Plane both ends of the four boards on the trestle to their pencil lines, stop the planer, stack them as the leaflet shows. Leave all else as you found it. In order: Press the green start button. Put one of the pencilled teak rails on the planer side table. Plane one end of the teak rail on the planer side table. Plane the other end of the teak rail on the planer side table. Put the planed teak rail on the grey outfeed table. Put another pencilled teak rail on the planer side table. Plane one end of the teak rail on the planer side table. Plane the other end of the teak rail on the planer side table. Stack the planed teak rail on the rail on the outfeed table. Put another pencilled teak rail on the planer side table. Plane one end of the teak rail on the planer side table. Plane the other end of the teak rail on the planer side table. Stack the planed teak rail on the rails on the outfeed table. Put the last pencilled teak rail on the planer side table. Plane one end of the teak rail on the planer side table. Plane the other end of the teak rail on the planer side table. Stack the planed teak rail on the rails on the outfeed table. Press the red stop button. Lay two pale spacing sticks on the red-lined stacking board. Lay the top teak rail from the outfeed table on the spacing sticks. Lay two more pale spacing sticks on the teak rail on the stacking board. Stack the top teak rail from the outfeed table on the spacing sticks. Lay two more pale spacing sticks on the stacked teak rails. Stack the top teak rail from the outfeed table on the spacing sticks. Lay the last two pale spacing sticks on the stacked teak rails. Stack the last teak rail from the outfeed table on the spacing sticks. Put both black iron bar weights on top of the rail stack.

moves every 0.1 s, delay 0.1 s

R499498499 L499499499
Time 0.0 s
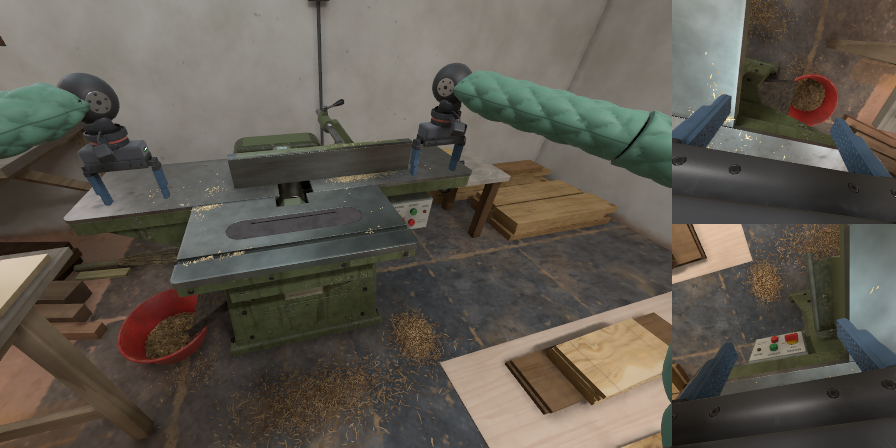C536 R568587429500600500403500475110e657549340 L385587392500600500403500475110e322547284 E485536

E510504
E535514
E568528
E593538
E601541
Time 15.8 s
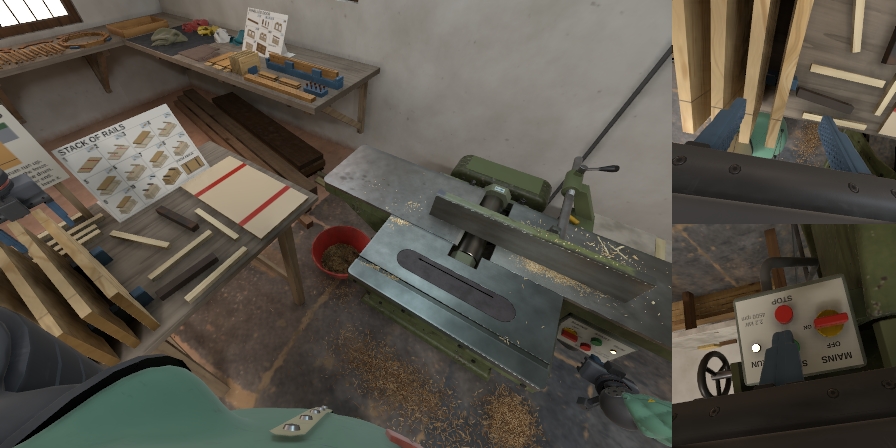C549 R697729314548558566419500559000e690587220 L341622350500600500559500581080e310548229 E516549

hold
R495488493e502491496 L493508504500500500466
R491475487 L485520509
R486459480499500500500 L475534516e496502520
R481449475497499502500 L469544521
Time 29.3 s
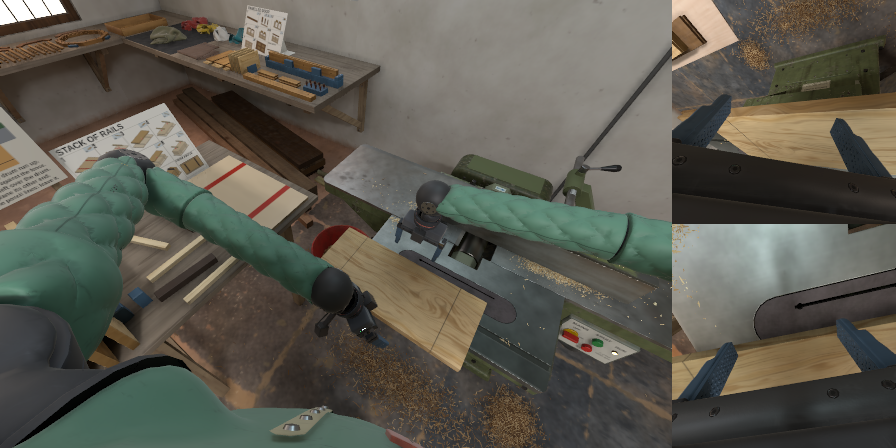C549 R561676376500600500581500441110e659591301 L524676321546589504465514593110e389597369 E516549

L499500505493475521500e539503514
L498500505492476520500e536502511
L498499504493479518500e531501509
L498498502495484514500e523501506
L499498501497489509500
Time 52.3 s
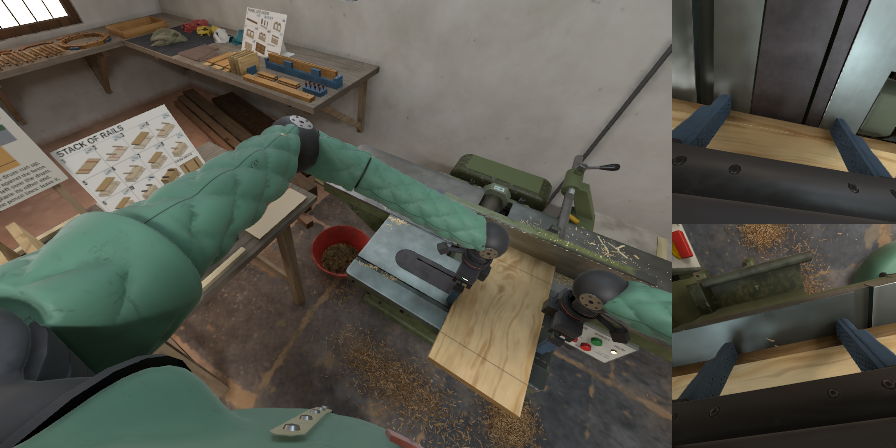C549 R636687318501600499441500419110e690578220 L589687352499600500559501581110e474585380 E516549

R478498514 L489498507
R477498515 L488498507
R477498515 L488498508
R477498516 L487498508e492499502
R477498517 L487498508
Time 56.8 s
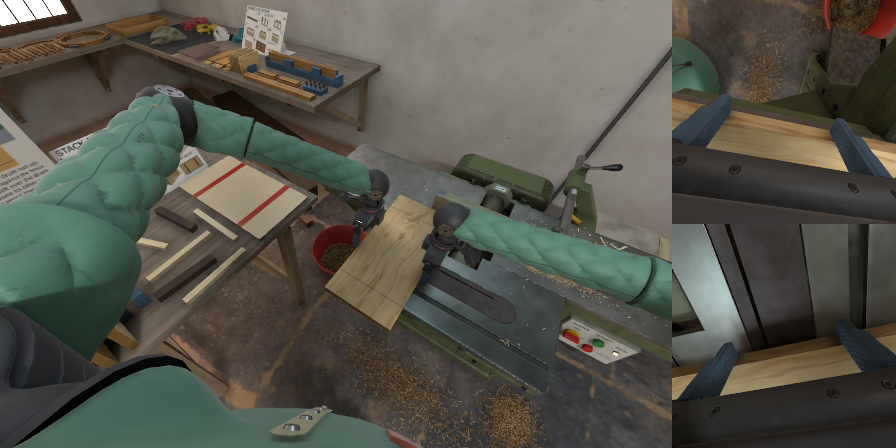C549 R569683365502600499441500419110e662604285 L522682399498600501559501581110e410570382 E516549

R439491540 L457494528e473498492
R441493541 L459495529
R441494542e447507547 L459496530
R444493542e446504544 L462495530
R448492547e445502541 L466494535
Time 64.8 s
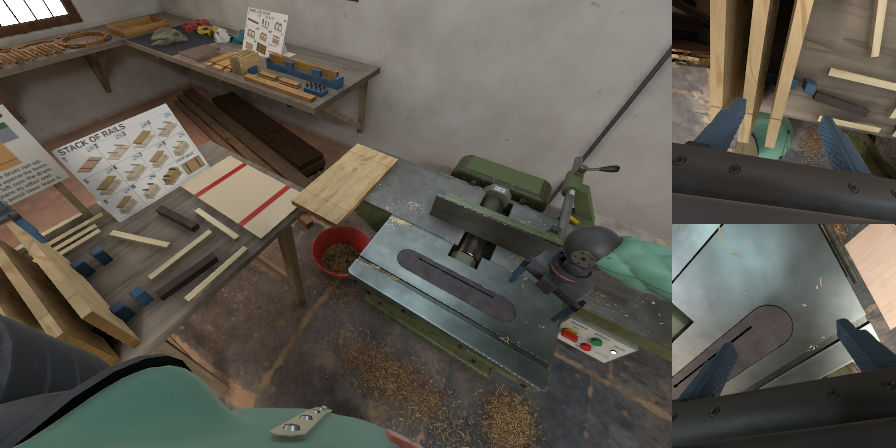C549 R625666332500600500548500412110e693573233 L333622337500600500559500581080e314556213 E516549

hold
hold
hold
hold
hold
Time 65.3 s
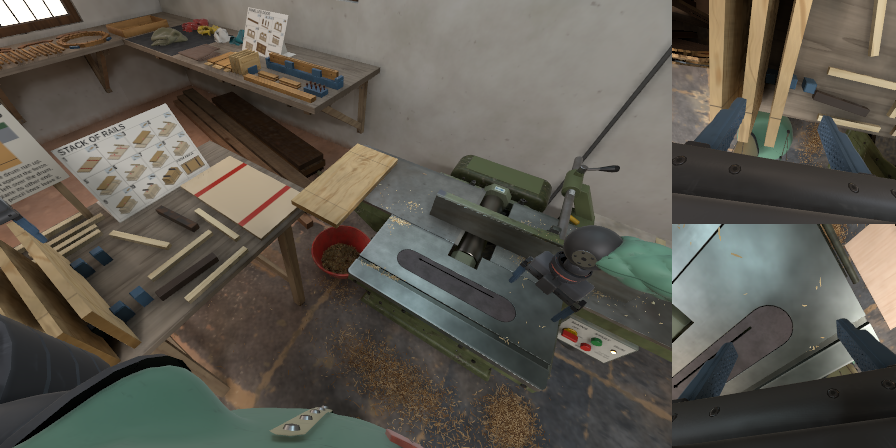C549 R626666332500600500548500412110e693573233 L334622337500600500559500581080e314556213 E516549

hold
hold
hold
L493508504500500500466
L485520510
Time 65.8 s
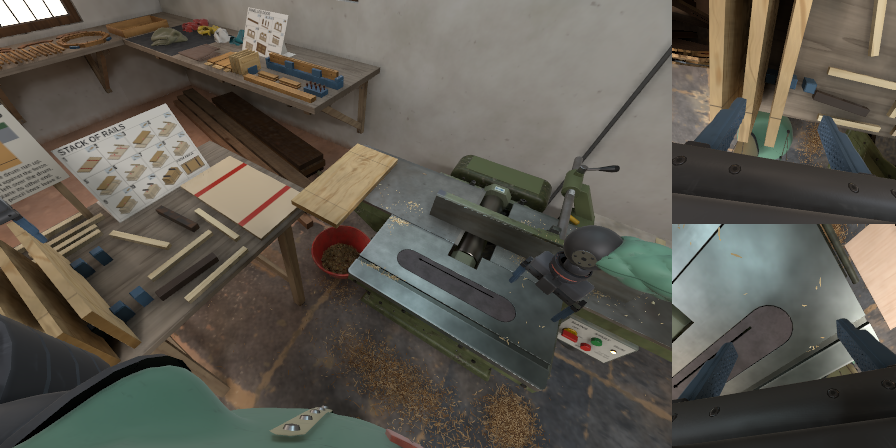C549 R626666332500600500548500412110e693573233 L334622337500600500559500581080e314556213 E516549

L475533517e494506523
L468543521e493509528
L469549522e493507531
Re500503501 L475550517e494504529
L486549509e495503525
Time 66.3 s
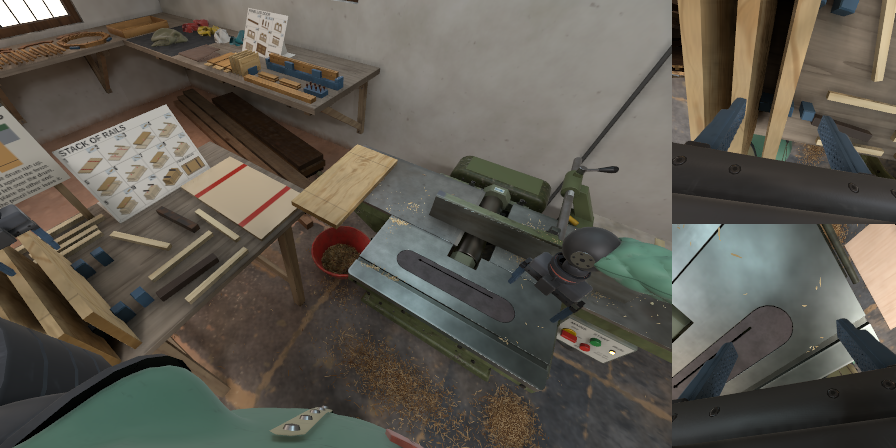C549 R626667332500600500548500412110e693573233 L322640346501600499559500581080e311559225 E516549

L496547501e497506519
Re500500502 L501534498e498503515
L501525498501500500460e498502512
L501513498500500500460
L500501500500500500475
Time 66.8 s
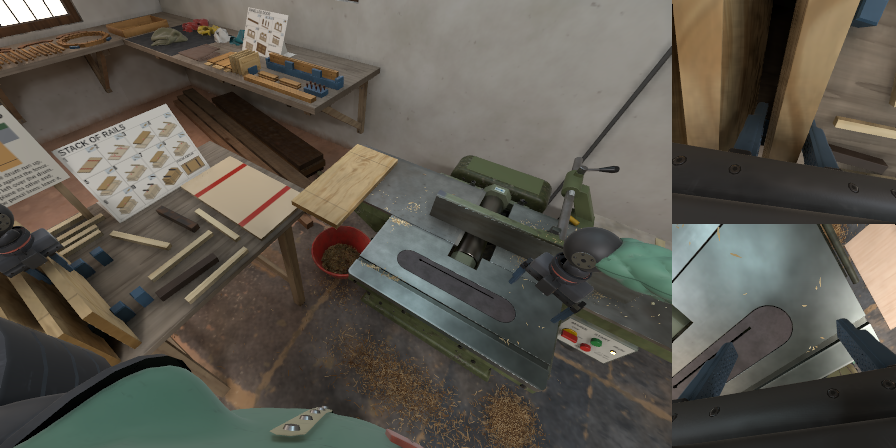C549 R626667332500600500548500412110e693573232 L317665349500600499559500581025e309560233 E516549

hold
hold
hold
hold
hold
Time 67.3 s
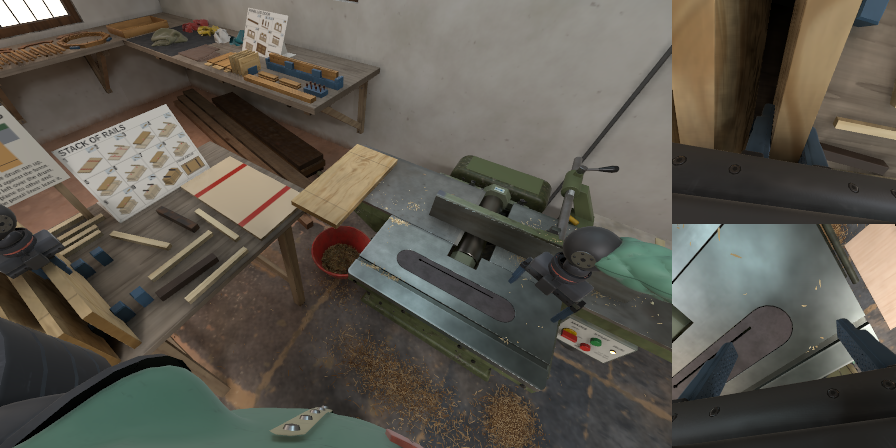C549 R625667332500600500548500412110e692573233 L317665350500600500559500581022e309561234 E516549

L500499499
L500492499
L500481499
L501462499e501496491
L502446499e502496486
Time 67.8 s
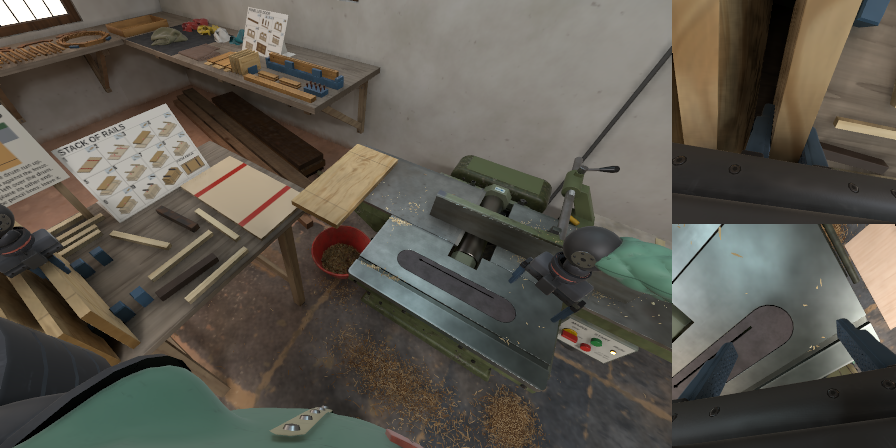C549 R626667332500600500548500412110e693573232 L317664349501600499559500581022e309560233 E516549

Re500501502 L502437498e503497486
L501437498e502495491
L500454500e501498495
R500500500 L500471501
L500484501501500501500
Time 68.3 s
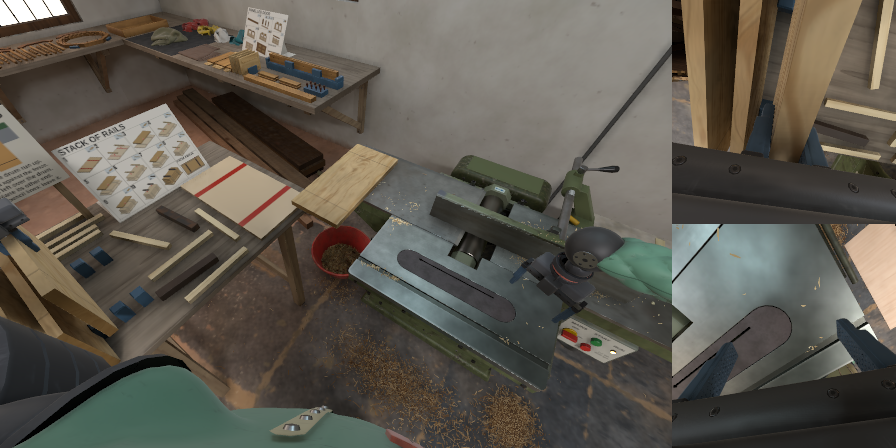C549 R626666332500600500548500412110e693573232 L317638349501600498559501581022e311558226 E516549

L500491499
hold
hold
hold
hold
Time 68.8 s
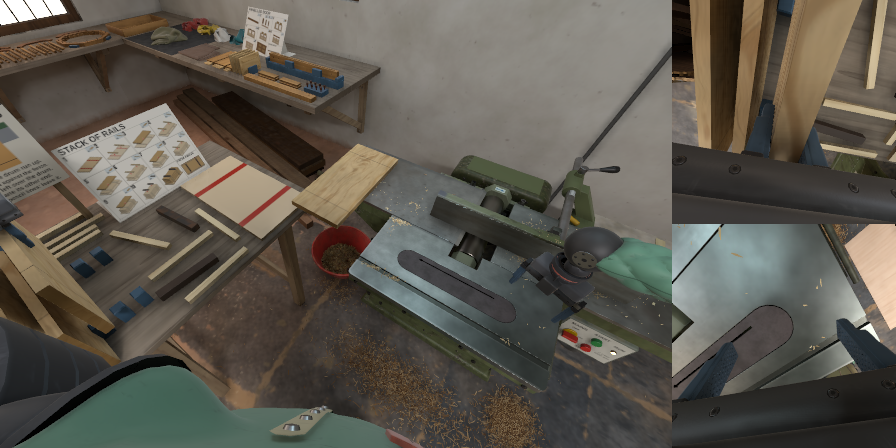C549 R626667331500600500548500412110e694573231 L317635349500600499559501581022e311558225 E516549

hold
L510497507502499499500
L522500516504498498500
L535503526506497498500e496508524
L544505533507497497500e495508530
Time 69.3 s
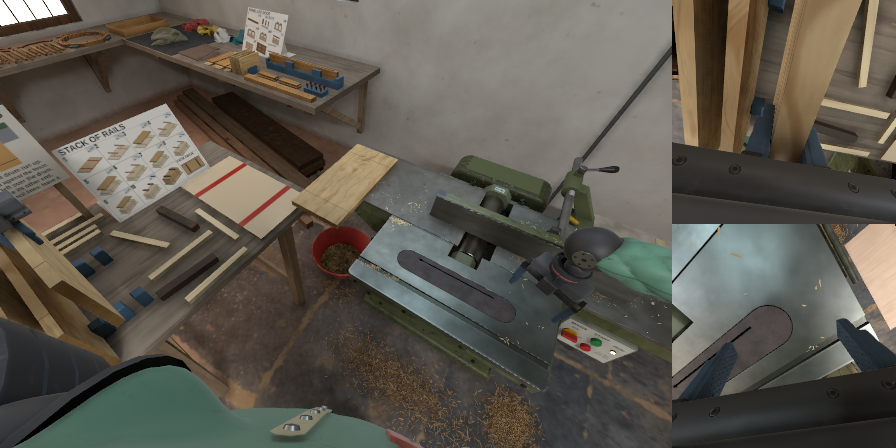C549 R626667332500600500548500412110e693574232 L322636353502600503557497582022e311558227 E516549

L550506538508497496500e495507536
L551507537508497496500e496506540
Re499500504 L550506537508496496500e496503543
L550507536507496495500e497501544
L550506536508497495500e499501546
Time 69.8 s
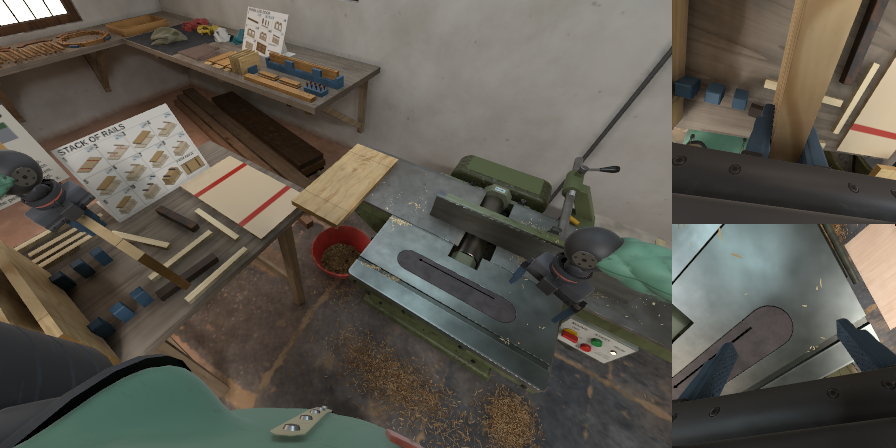C549 R626667331500600500548500412110e693573231 L347643373507598518548481586022e308562244 E516549

L551506536509497496500e500499547
L552505535509497496500e502498549
L553506531508498495500e504497550
L555504529509498495500e505494549
L558506524510498495500e508496550
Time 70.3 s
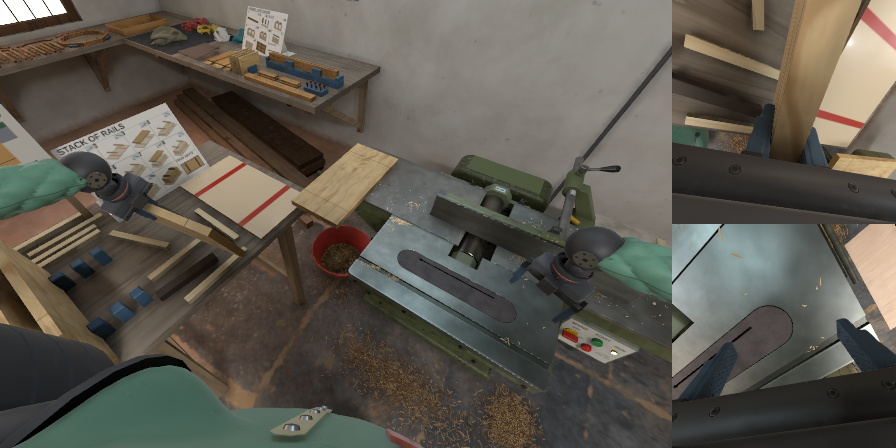C549 R626666331500600500548500412110e693573231 L374649393512593533538465585022e309561268 E516549

L561505518511499494500
L561504512510501493500
L563503506511501494500
L564502501512501494500
L563502494511502493500
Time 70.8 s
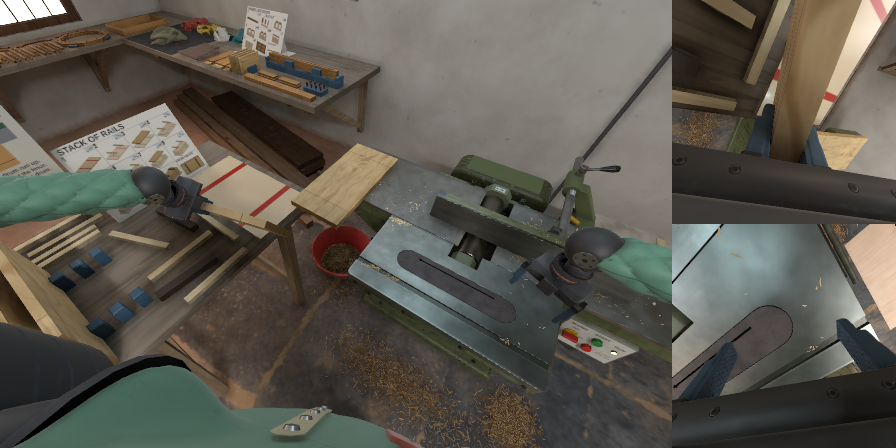C549 R626666331500600500548500412110e693573230 L406656403519583552529445578022e313558292 E516549

L562503489511503493500
L562501484512504494500
L562500479511504494500e522506545
L561500474511504493500e524510544
L559499472512505493500e525514542
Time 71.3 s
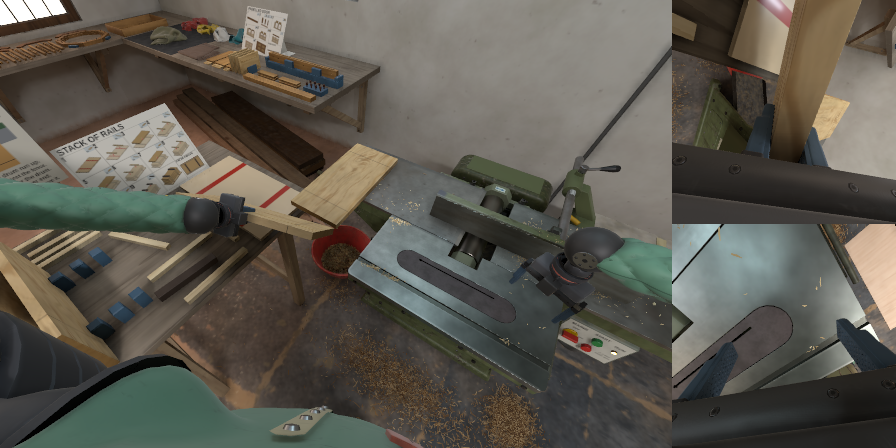C549 R625666331500600500548500413110e693573230 L439659397528569567524428565022e323559315 E516549

L557499469512506494500e527520540
L556497468512505494500e530525540
L556498467512505493500e534528541
L556499467511506493500e539533539
L555499467511506494500e543535538
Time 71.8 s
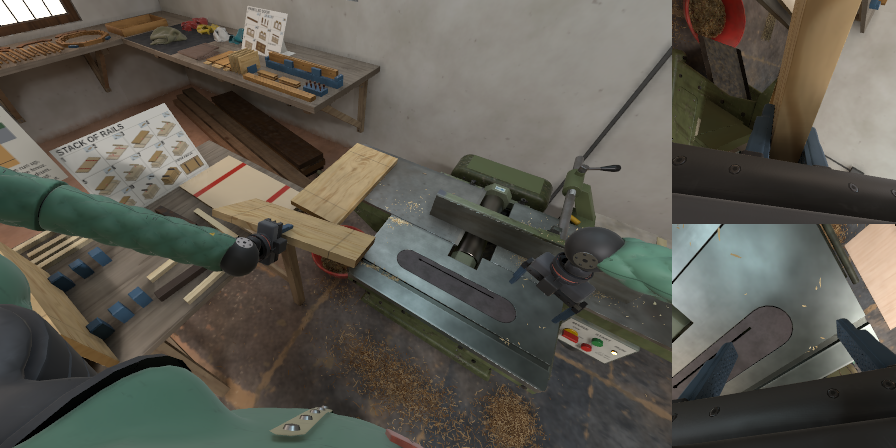C549 R625666330500600500548500413110e692573230 L469661382539550577519413546022e338571337 E516549

L555498466512505494500e547540536
L554498467512506492500e549542530
L555499467512506492500e552544527
L554499467512506493500e555544523
L554498466512505493500e559545520
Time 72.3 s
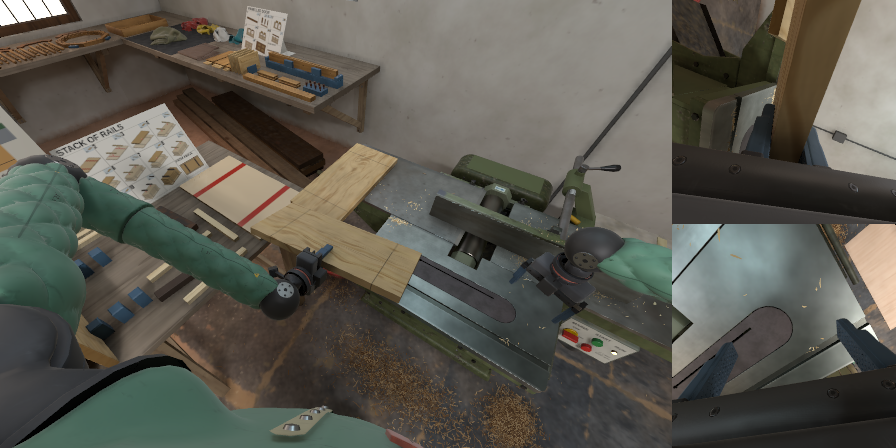C549 R625666330500600500548500412110e692573230 L495662366549532581513405529022e363593355 E516549

L554498466512505492500e560544515
L553499466512505493500e561543510
L551505468511505493500e560540506
L545513471510505493500e555537501
L529526480508503495500e539531495
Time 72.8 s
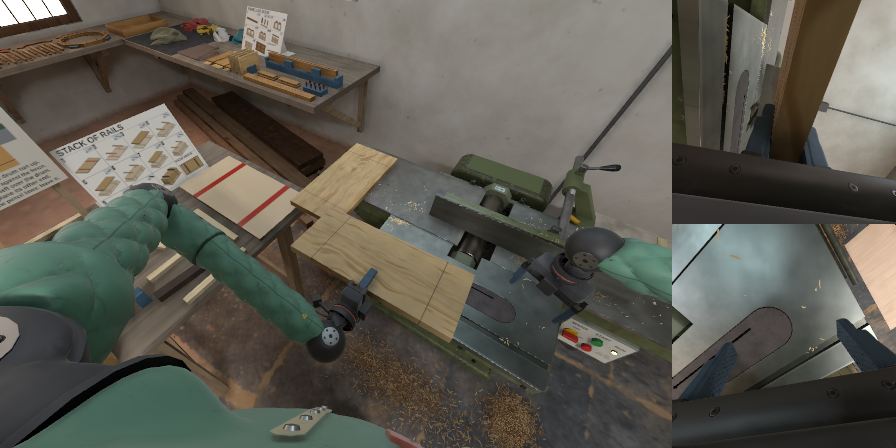C549 R625667330500600500548500412110e691573230 L525664349556510582505401509022e395617362 E516549

L512537490e524526491
L501539497503500499500e514520491
L498533500e510516491
L498520501e507509495
L498509499e506506497
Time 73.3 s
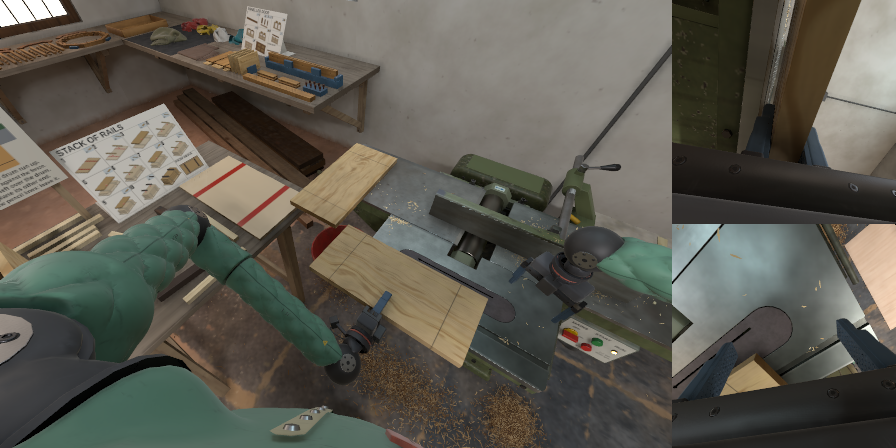C549 R624666331500600500548500413110e691573230 L536683342560502580501400502022e406630359 E516549

Le504503499
hold
hold
hold
hold
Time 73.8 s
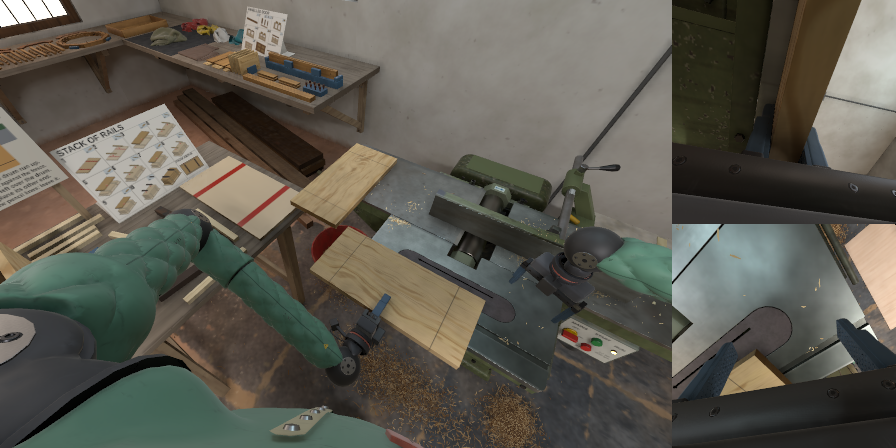C549 R624666331500600500548500412110e691573231 L536686342560500580500400500022e408632358 E516549

L499497500500501499500
hold
hold
L499497499
L499499499500500500526
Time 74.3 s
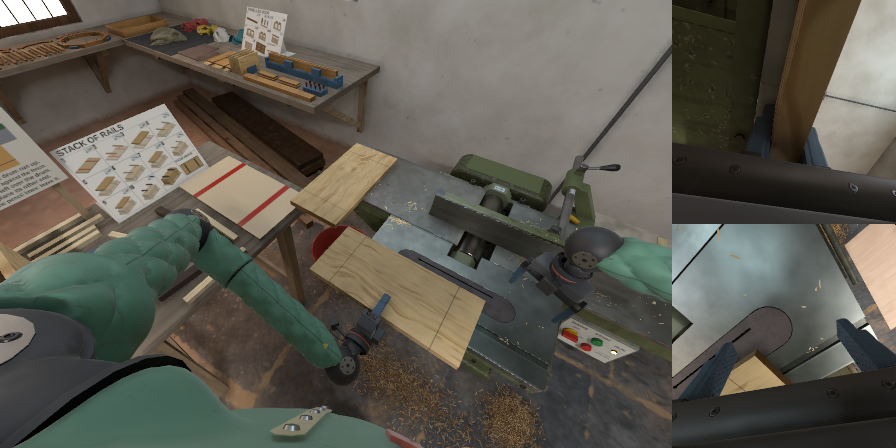C549 R624666331500600500548500412110e691573231 L536686342560500580500400500022e407631358 E516549

hold
hold
hold
hold
hold
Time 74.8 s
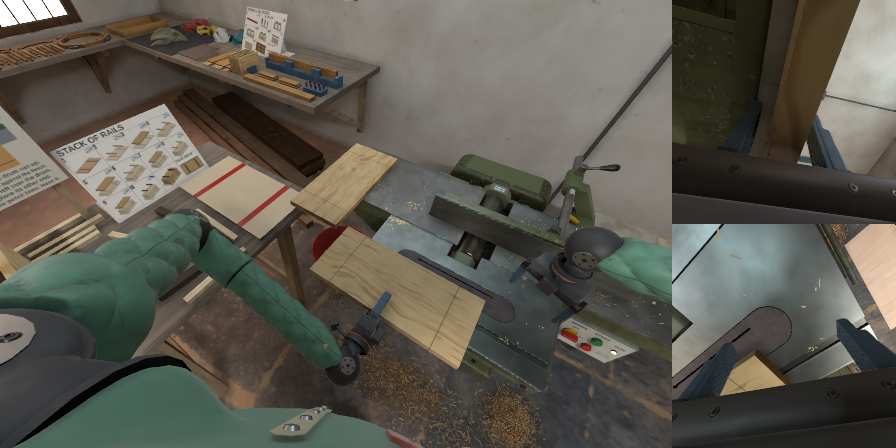C549 R624666331500600500548500412110e691573231 L536686342560500580500400500048e407631358 E516549

R497498501500499500500 L498499498
R489498506500498500500 L492500490500499500500
R478499514500496500500 L484501480e495506493
R463500525500493500500 L475500466498500500500e489507491
R451501533500491500500 L470498459495501500500e480508486
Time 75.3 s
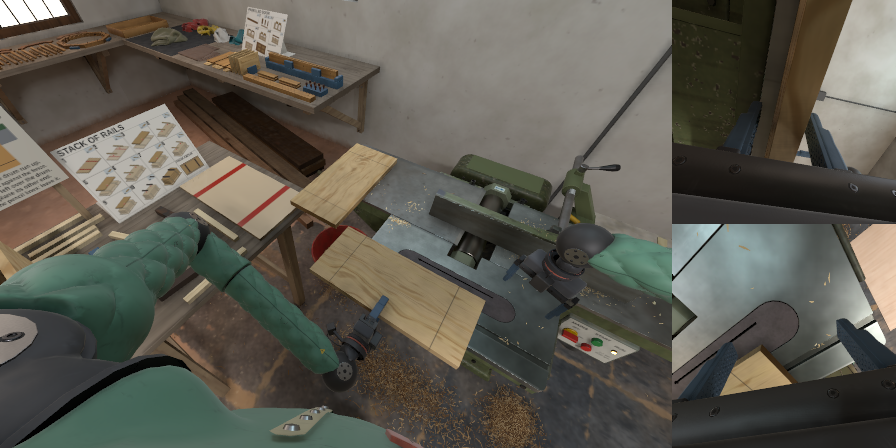C549 R620667334500600500551500414110e690575236 L533686338559500581500400500048e405633357 E516549

R444501537500490500500 L478497470484503499500e464504482
R446500537500490500500 L493494487474506499500e464489492
R446500537501489500500 L499493493469508499500e471476504
R448501537501489500500 L500492494469508498500e477468512
R446501537500489500500 L500491493468508498500e478463515
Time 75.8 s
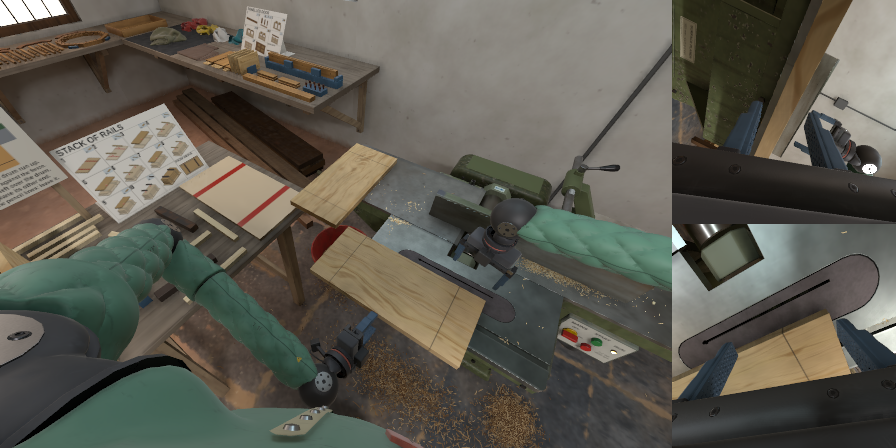C549 R593668354500600500566500425110e681584268 L525685325565527571501406534048e391631351 E516549

R445501537500490500500 L500491492467508499500e479461515
R446501535501490500500 L499490492468508499500e481459515
R450503533501491500500 L499489492468508499500e483457515
R467512522501494500500 L499489491467507499500e486455516
R485519509501497500500 L499489491467506500500e491454517
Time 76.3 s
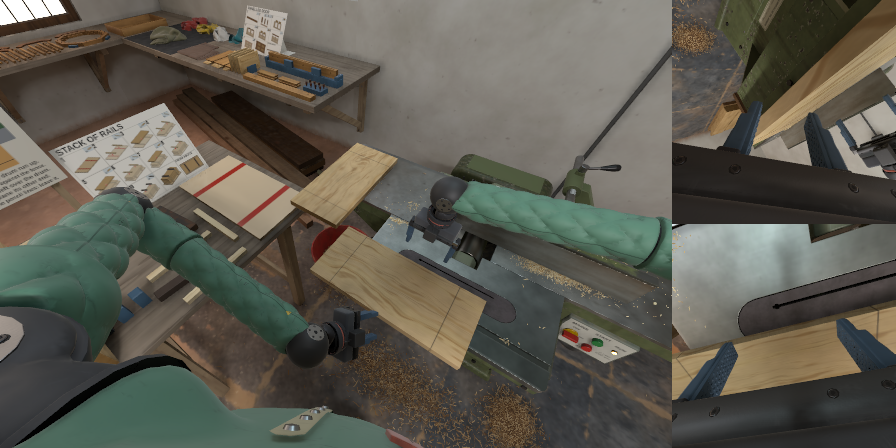C549 R567669372500600500579500438110e662590297 L525681321573555540506436577048e380611357 E516549

R498514500 L500488492468501502500e500456519
L501488495469496505540
L502491499472489508540
L501495502477483512540
L500497504483479516540e528485520
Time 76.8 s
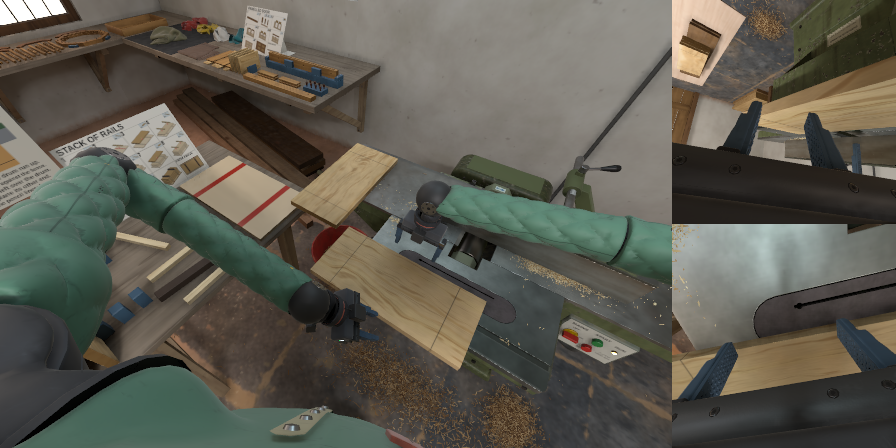C549 R561676376500600500581500441110e658593300 L525676318570572501503495600051e379593365 E516549

L500499506487477519537
L500501506490476520500
L499501506492476520500
L499500505493476520500e539497516
L499499505492475521500e540497515
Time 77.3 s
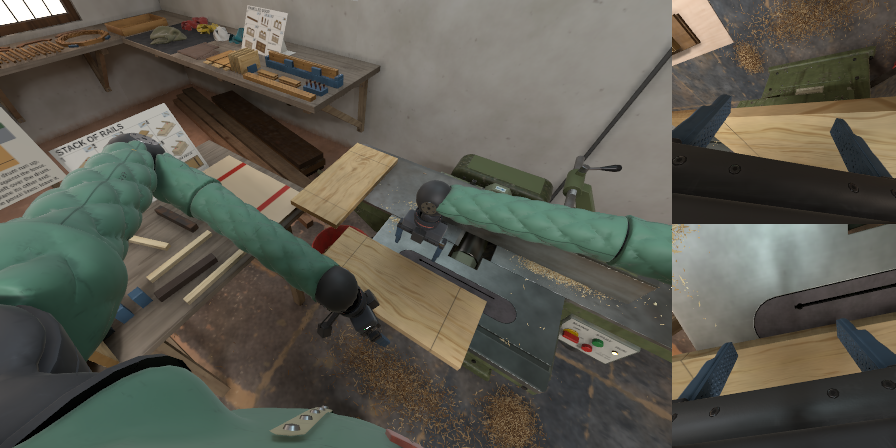C549 R561676376500600500581500441110e658593300 L524676321541591505459514590110e395591373 E516549

L499500505492476521500e537499512
L498499504493477520500e534499510
L498499503494481515500e526499506
L499499502496488510500
L499499500498494506500
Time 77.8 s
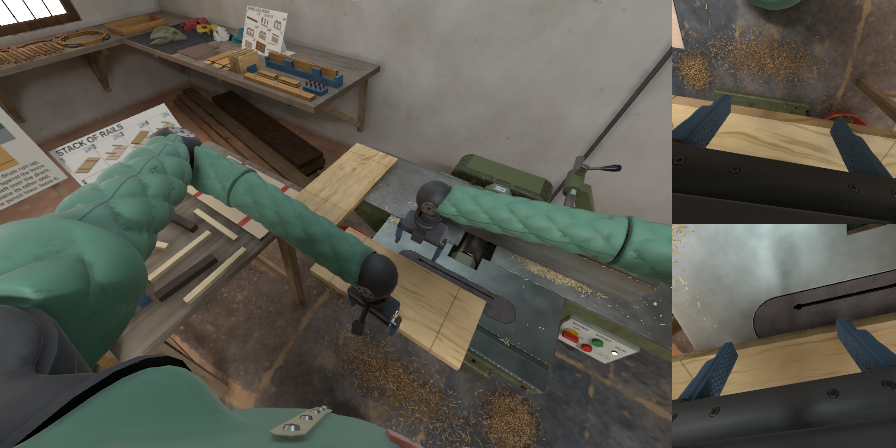C549 R561676376500600500581500441110e658593300 L523676324505600501422503563110e413590379 E516549

hold
hold
hold
hold
L499499500
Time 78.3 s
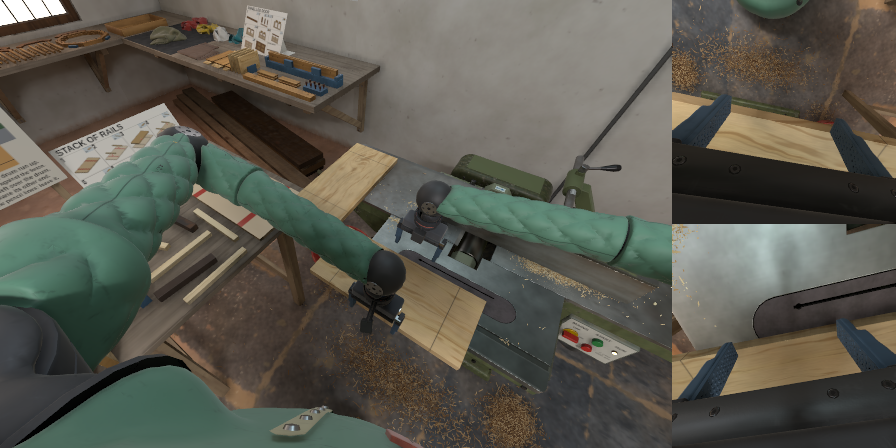C549 R561676376500600500581500441110e658593300 L523676324500600500419500559110e415591379 E516549

R498499501 L498500501
hold
hold
hold
hold
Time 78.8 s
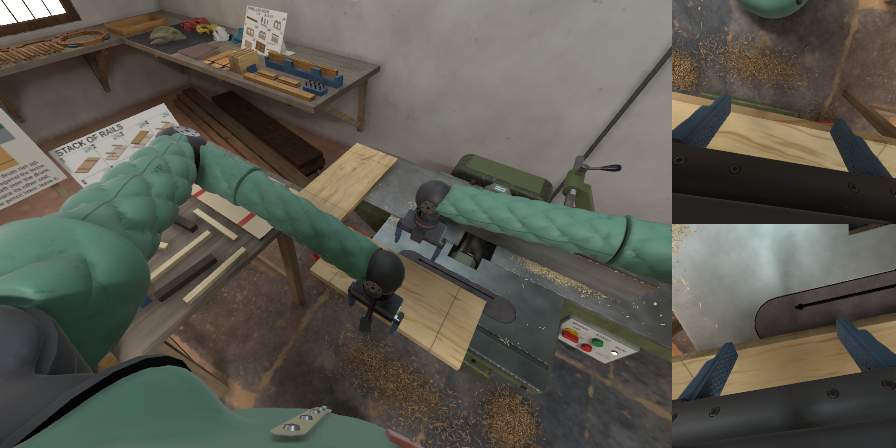C549 R560676376500600500581500441110e658593300 L523677324500600500419500559110e415590379 E516549

hold
hold
hold
R501508499 L501507500
R503518499500501500500 L503515501
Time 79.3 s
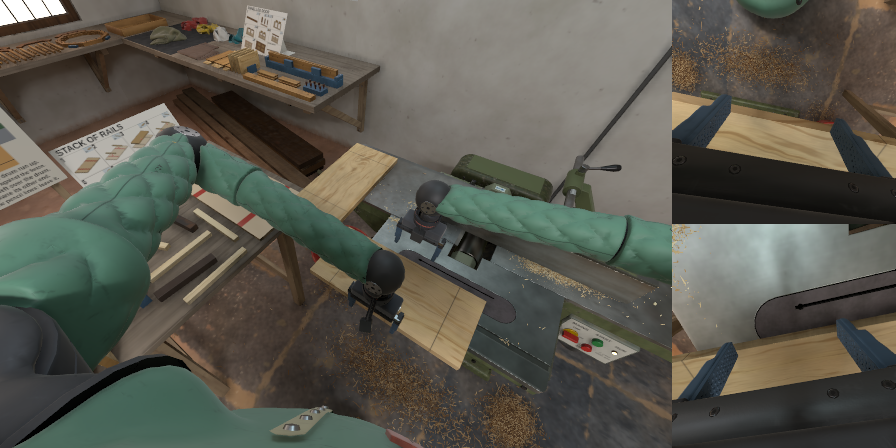C549 R560676376500600500581500441110e658593300 L523677324500600500419500559110e415590379 E516549

R501525497 L504522503500501500500
R497524495 L504524505
R494516491 L505516506
R492504489 L506505508
R493499490 L505499507e504496502
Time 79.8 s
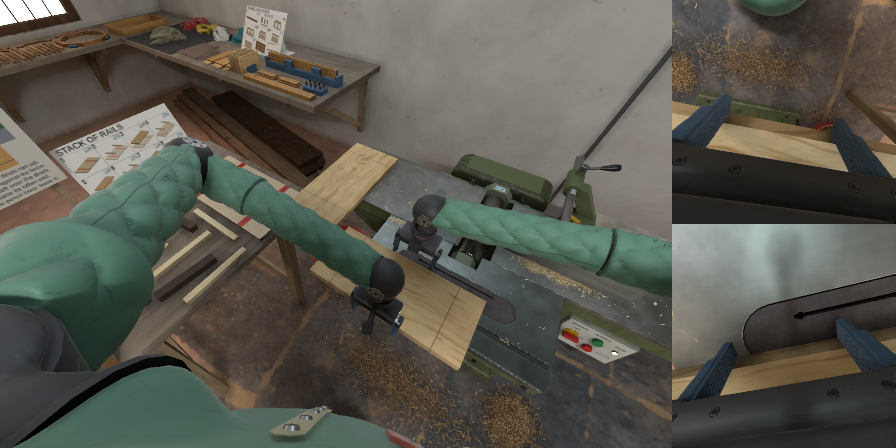C549 R560687374500600500580500441110e656599299 L525687327500600499420500560110e417596378 E516549

R494497491 L505497507501500499500e502494503
R496489488499501501500 L506488507501501499500
R502480484498504501500 L508479506502504499500
R518482471498512501500e520492479 L513480504502512498500
R534491456498521502500e530495461 L519489500502521498500
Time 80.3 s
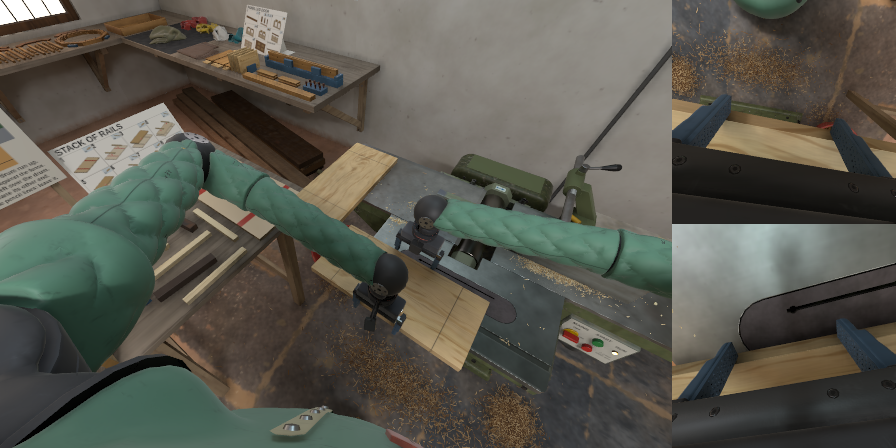C549 R561684373501600502579500439110e659597297 L526685327499600498421500561110e418593379 E516549

R541496448498525502500e535497449 L524493499502525498500
R541496447499525502500e532497446 L528493500502526497500
R536497447499525503500e529496445 L530493502502525497500
R532497447499525503500e526494444 L531494502501525497500
R530497446499526503500e524491443 L534493502501526497500
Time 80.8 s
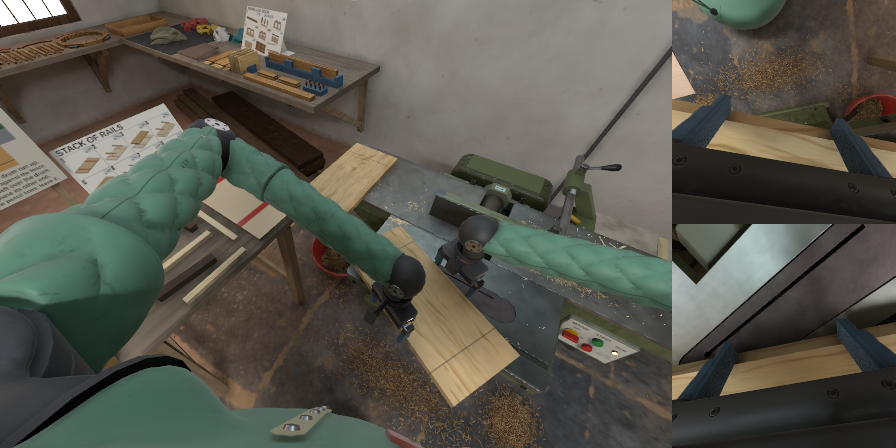C549 R586681350502600502543500410110e676593270 L534682325497600499457500590110e431587383 E516549

R527495447499525503500 L537493502501526496500
R524495447499525503500 L540493501500526496500
R523495447500526503500 L543493500500526496500e542487501
R521495450500525503500 L547493500500525496500e544489499
R522495453500525503500 L552494500500526496500e547493496
